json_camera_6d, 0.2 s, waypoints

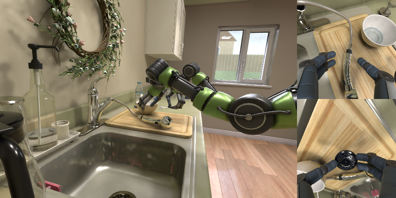R 138 51 877, -23 97 10, 49 20 -85, 39, tips 0 -28 129, 12 28 131, -12 29 130. L -5 33 785, -42 69 58, 73 -12 67, 53, tips 0 36 145, 12 -35 147, -12 -34 147. Camera 468, 4 -98 -18
{"right": {"position": [0.138, 0.051, 0.877], "rotation": [0.841, 0.147, 0.520, 0.489, 0.203, -0.848], "gripper": 0.039, "thumb": [0.000, -0.028, 0.129], "index": [0.012, 0.028, 0.131], "middle": [-0.012, 0.029, 0.130]}, "left": {"position": [-0.005, 0.033, 0.785], "rotation": [-0.539, -0.710, 0.452, 0.729, -0.124, 0.674], "gripper": 0.053, "thumb": [0.000, 0.036, 0.145], "index": [0.012, -0.035, 0.147], "middle": [-0.012, -0.034, 0.147]}}

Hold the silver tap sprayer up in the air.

{"right": {"position": [0.139, 0.051, 0.877], "rotation": [0.841, 0.147, 0.520, 0.489, 0.203, -0.848], "gripper": 0.025, "thumb": [0.000, -0.024, 0.127], "index": [0.012, 0.026, 0.130], "middle": [-0.012, 0.028, 0.129]}, "left": {"position": [0.013, 0.052, 0.789], "rotation": [-0.612, -0.650, 0.450, 0.657, -0.100, 0.747], "gripper": 0.054, "thumb": [0.000, 0.036, 0.146], "index": [0.012, -0.035, 0.147], "middle": [-0.012, -0.034, 0.147]}}
